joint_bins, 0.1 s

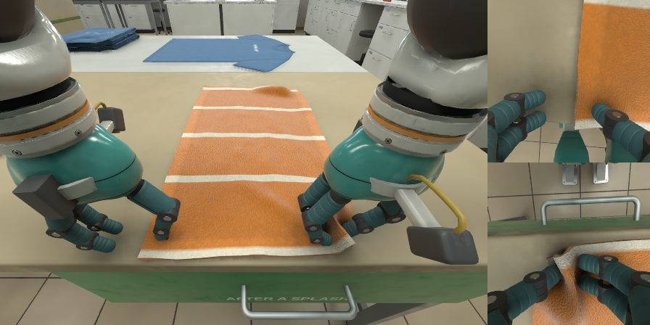R joints 78 51 -90 125 70 -73 3, 312 -120 209, 0 0 -100, 0 100 0, 15, tips 0 -16 144, 12 16 145, -12 16 145. L joints 90 53 -103 128 -108 63 10, 304 135 215, 0 -1 -100, 6 -100 1, 44, tips 0 31 145, 12 -30 147, -12 -30 146. Torso joints 485. Base. Head 0 43. Camera 191 0 438, 73 0 -68, 0 -100 0

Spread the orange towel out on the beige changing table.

128 128 128 128 128 128 128 36 128 127 128 128 128 128 128 128 128 128 128 128 128 128 128 128 90 128 128 128 128 128 128 128 128 128 128 128 128 128 128 128
